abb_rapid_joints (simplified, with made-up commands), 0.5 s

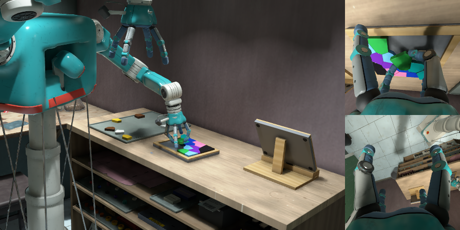R joints 108 59 -81 69 -69 105 125, 523 -295 504, 0 0 -100, 0 100 0, 126, tips 0 -73 123, 72 0 123, 0 72 123, -72 0 123. L joints 17 54 -35 106 -137 80 -128, 405 380 53, 18 8 -98, -96 -22 -20, 37, tips 0 25 123, 84 0 118, 0 -25 123, -84 0 118. Torso joints 579. Base. Camera 985 -1274 676, -33 90 -28, 93 36 5
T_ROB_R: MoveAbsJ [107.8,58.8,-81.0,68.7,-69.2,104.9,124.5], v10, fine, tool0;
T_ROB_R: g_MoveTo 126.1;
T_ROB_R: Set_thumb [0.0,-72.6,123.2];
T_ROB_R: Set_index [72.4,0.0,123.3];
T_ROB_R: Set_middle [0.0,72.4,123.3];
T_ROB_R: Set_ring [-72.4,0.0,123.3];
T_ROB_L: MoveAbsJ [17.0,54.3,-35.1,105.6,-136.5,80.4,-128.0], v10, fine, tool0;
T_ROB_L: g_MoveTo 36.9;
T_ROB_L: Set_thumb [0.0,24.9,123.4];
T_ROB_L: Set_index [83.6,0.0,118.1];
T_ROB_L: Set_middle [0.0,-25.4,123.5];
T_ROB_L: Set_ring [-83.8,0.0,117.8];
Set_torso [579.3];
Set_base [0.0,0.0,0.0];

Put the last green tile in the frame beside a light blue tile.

T_ROB_L: MoveAbsJ [15.8,54.0,-35.4,102.7,-135.6,76.0,-130.8], v40, fine, tool0;
T_ROB_L: g_MoveTo 21.9;
T_ROB_L: Set_thumb [0.0,18.9,121.4];
T_ROB_L: Set_index [83.5,0.0,118.2];
T_ROB_L: Set_middle [0.0,-16.7,120.6];
T_ROB_L: Set_ring [-83.8,0.0,117.9];
Set_base [0.0,0.1,0.0];
